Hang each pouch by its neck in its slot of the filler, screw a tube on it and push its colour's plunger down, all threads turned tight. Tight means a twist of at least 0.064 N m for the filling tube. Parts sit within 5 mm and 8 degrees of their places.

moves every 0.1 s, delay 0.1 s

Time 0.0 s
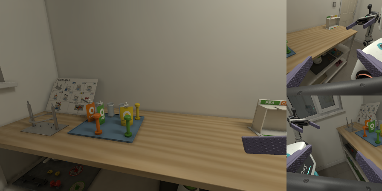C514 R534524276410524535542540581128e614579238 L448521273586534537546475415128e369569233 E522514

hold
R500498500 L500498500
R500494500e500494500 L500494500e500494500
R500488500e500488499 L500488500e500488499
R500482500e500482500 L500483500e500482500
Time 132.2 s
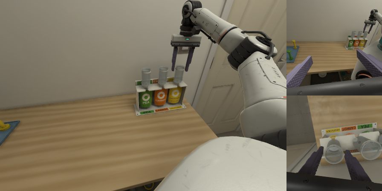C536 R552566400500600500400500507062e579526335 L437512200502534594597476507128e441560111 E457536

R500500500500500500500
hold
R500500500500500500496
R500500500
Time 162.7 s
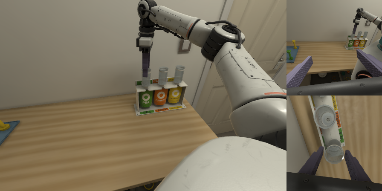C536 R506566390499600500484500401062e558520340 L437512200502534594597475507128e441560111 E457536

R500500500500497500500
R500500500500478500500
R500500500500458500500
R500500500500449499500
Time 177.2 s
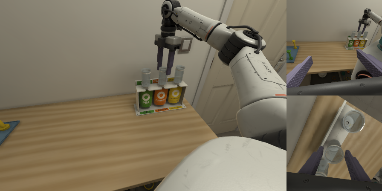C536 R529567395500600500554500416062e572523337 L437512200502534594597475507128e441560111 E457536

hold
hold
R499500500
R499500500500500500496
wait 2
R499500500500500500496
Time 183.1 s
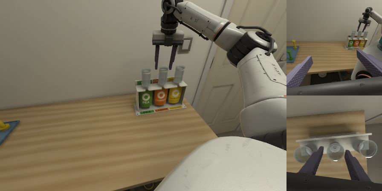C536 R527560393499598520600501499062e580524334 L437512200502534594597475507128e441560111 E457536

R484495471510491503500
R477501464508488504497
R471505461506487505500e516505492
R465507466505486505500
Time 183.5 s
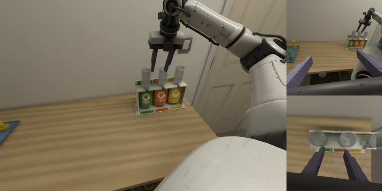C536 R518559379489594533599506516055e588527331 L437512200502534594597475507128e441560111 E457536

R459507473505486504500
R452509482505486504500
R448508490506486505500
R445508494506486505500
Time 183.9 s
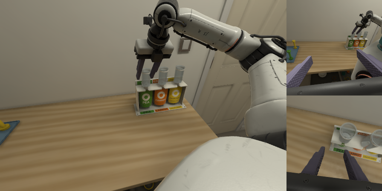C536 R498563370476589538593509536055e584526333 L437512200502534594597475507128e441560111 E457536

R444508496506486505500
R443508497506486505500
R443508497506486505500e472494509
R443508496506486505500
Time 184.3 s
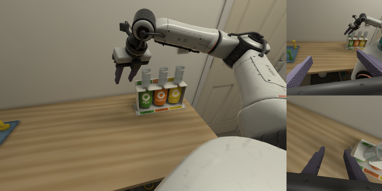C536 R472567369462584540582511556055e572524338 L437512200502534594597476507128e441560111 E457536

R444508496507486505500
R444509496507486505500
R443508497507486505500
R443507497507486505500
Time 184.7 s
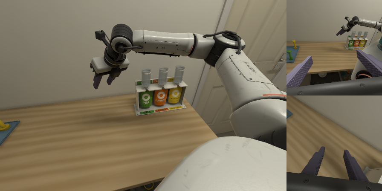C536 R448570367448577538568509573055e557525341 L437512200502534594597476507128e441560111 E457536

R444507496507486505500e466503502
R444507496507486505500
R444507497507486505500
R445507497506487505500
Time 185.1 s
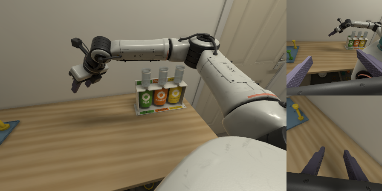C536 R423573365436570533550505586055e541527342 L437512200502534594597476507128e441560111 E457536

R448507497506488505500
R456506497506489505500
R465505498505491504500
R476503500503494503500
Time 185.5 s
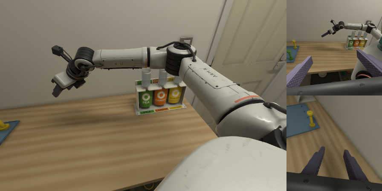C536 R405576363428564527536502593055e530531340 L437512200502534594597475507128e441560111 E457536

R486501500502497502500
R494500501
hold
hold
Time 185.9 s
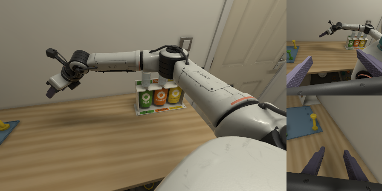C536 R399576363425561525532500595055e524533339 L437512200502534594597475507128e441560111 E457536

hold
B500500502
B500500509
B500500518
B500500528
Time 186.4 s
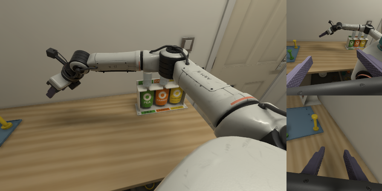C536 R399576363425561525532500595055e525533339 L437512200502534594597476507128e441560111 E457536

R499500499 L500500499 B500500537
B500500545
R499500499 B500500552
R499500499500499500500 B500500559
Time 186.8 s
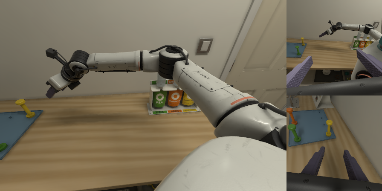C536 R399576363425561525532500595055e524533339 L437512199502534594597476507128e441560111 E457536

B500500566
B500500571
B500500575
B500500577
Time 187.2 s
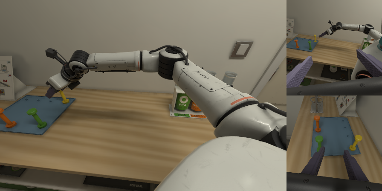C536 R399576362425562524531500595055e524533339 L437512199502534594597476507128e441560111 E457536

B500500579
B500500580
L500500499 B500500579
B500500577
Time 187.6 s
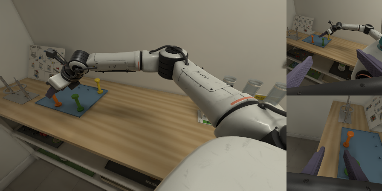C536 R399576362425562524531500595055e524533339 L437512199502534594597476507128e441560111 E457536

B500500575
B500500571
B500500566
L500500501 B500500560
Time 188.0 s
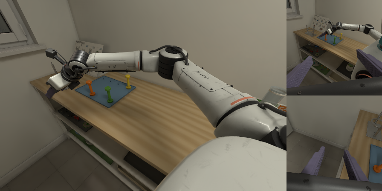C536 R399576362425562525531500595055e524533339 L437512199502534594597476507128e441560111 E457536

B500500553
B500500545
B500500537
R501500501 B500500528
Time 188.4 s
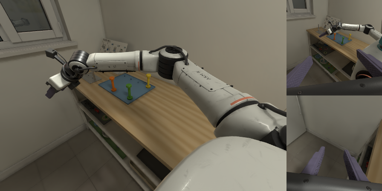C536 R399576363425562525531500595055e524533339 L437512199502534594597476507128e441560111 E457536

Re501496500 B500500519
R501500501 L500500501 B500500509
R501499500 B503500502
B512500500
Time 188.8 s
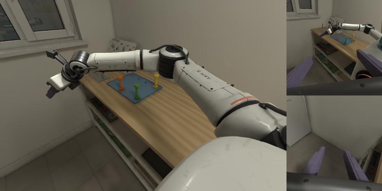C536 R399576363425561525531500595055e524532339 L437512199502534594597476507128e441560111 E457536

R500501501 B524500500
B536500500
B546500500
B554500500
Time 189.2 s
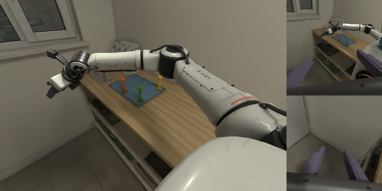C536 R399576363425561525531500595055e525533339 L437512199502534594597476507128e441560111 E457536

B559500500
B562500500
R499500500500501500500 B564500500
R500500500 B563500500
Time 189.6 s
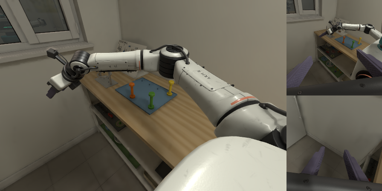C536 R399577363425561525532500595055e525532339 L437512199502534594597476507128e441560111 E457536

B559500500
B552500500
B544500500
B535500500
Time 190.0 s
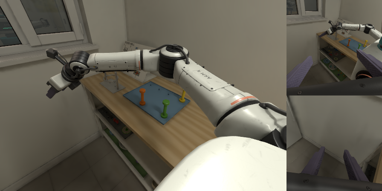C536 R399577363425562525532500595055e525532339 L437512199502534594597475507128e441560111 E457536

B525500500
B513500500
B503500498
B499500491
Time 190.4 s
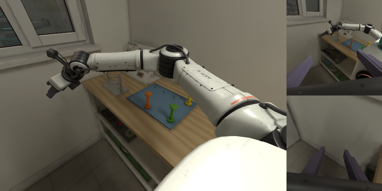C536 R399577363425562525532500595055e525532339 L437512200502534594597475507128e441560111 E457536

B499500482
B500500472
R500501502 L500500502 B501500462
R501500501 B501500454
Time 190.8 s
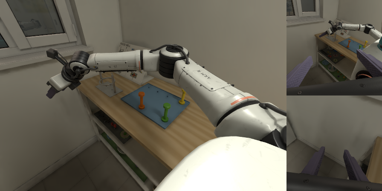C536 R399577363425561525532500595055e525532339 L437512200502534594597475507128e441560111 E457536

R501500501 B501500447
B500500440
B500500433
R501500500 L500500500 B500500429
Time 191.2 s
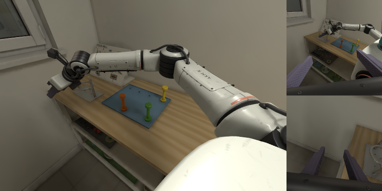C536 R400577363425561525532500595055e525532339 L437512200502534594597475507128e441560111 E457536

B500500425
B500500422
B500500421
B500500421
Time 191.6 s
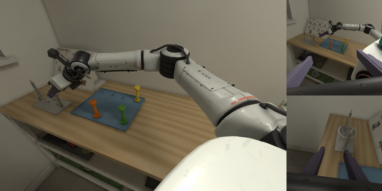C536 R400577363425561525532500595055e525532339 L437512200502534594597475507128e441560111 E457536

R500500500 L500500500 B500500422
B500500424
B500500427
B500500431
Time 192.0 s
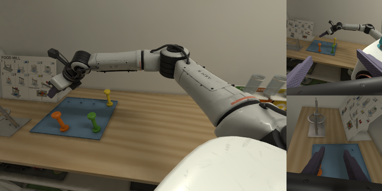C536 R400577363425561525532500595055e525532339 L437512200502534594597475507128e441560111 E457536

B500500437
B500500443
R499500499 B500500451
B500500459
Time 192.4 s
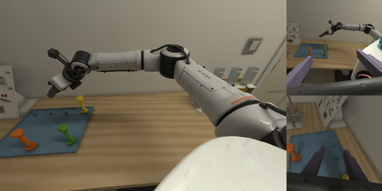C536 R400577363425561525532500595055e525533339 L437512200502534594597475507128e441560111 E457536

B500500468
B500500477
R499500500 L500500499 B500500486
R498500499
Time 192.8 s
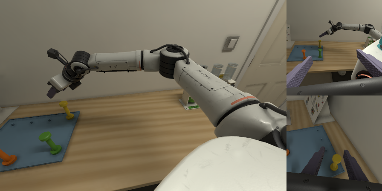C536 R400577363425561525532500595055e525533339 L437512200502534594597475507128e441560111 E457536

hold
hold
hold
hold
E512500
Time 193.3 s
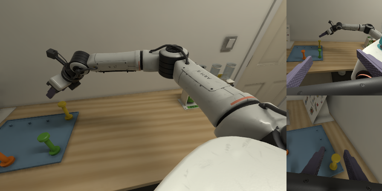C536 R399577363425561525532500595055e524532339 L437512200502534594597476507128e441560111 E457536

E533500
E553500
R500500500 E555500
E539500
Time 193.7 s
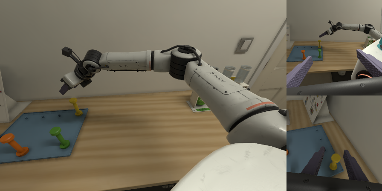C536 R420577376430561536545500589055e540532334 L434512209516534593597476493128e425560121 E465536

hold
hold
hold
hold
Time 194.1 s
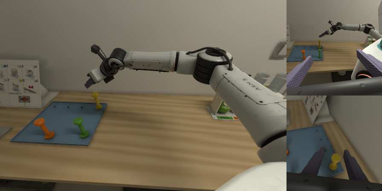C536 R435577384434561543554500584055e551532330 L432512216525534591595475483128e414560129 E471536

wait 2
R500504501500501500500
R500509503501503501500
R500516505501505502500
R501521506501505502500
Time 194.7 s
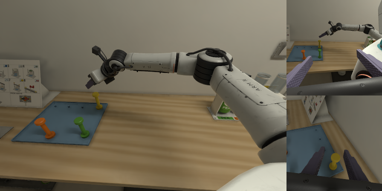C536 R435580384434560545557500582055e550534330 L432512216525534591595475483128e414560129 E471536

R501524506501506501500
R501522505501506501500
R500517503501504501500
R500510502
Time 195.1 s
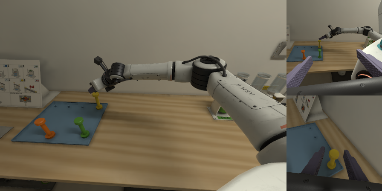C536 R436589387437559551564500577055e549540330 L432512216525534591595475483128e414560129 E471536

R500504501
hold
hold
R498503501
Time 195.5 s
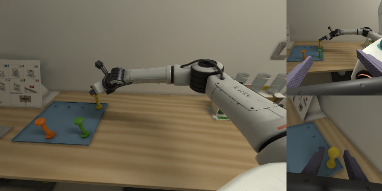C536 R435591387437558552564500577055e549540330 L432512216525534591595475483128e414560129 E471536

R496507503
R493513506
R490516509
R489515508
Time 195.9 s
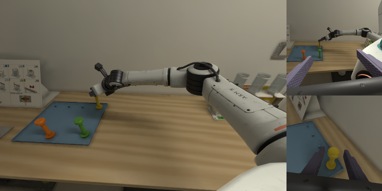C536 R432596390437558552564500577055e544543329 L432512216525534591595476483128e414560129 E471536

R492513507
R495508504
R497504502
R499502501
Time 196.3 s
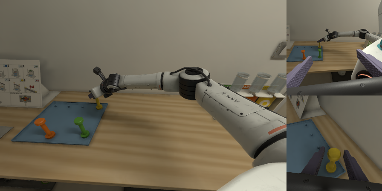C536 R430600392437558552564500577055e540546328 L432512216525534591595476483128e414560129 E471536

hold
hold
R500500500500500500460
R500500500500500500460
R500500500500500500460
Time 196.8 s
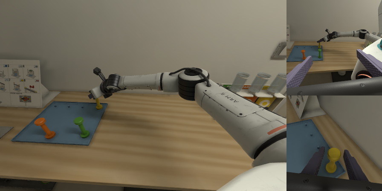C536 R430600392437558552564500577049e540546328 L432512216525534591595475483128e414560129 E471536

R500500500500500500460
R500500500500500500490
R500500500500500500490
R500500500500500500490
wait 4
R500497500
R501493500e500492501
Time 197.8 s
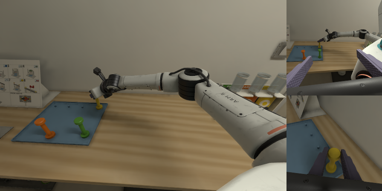C536 R430600392437558552564500577036e540546328 L432512216525534591595475483128e414560129 E471536

R505488500500501500500
R510485498500502500500
R519483497500503500500
R528481496500504500500
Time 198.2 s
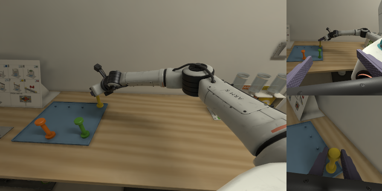C536 R435594391439558554566500575036e545542329 L432513216525534591595475483128e414560129 E471536

R538481495500506500500
R545484494500507500500
R549486494500508500500
R552487493500508500500e543492496
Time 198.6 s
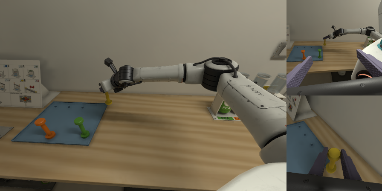C536 R453586388445558560573500568036e563539330 L432513216525534591595475483128e414560129 E471536

R552486492499508500500e543491493
R552486493499508500500e543491490
R553487493500508499500
R553487493500508499500
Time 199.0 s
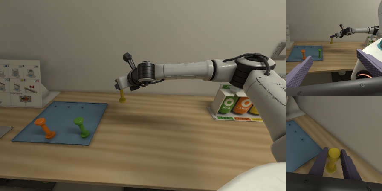C536 R476580385452557566581500559036e582535326 L432512216525534591595475483128e414560129 E471536

R552487493499508500500
R552487493499508500500
R553487492500508499500
R553487492500508499500
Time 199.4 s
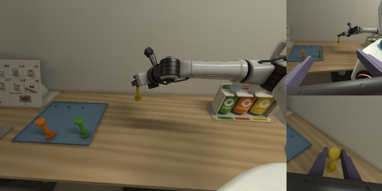C536 R499574381460558572587500548036e600535317 L432512216525534591595475483128e414560129 E471536

R553487493500509500500
R553487493500509500500
R553487492499508500500
R553486492499508499500
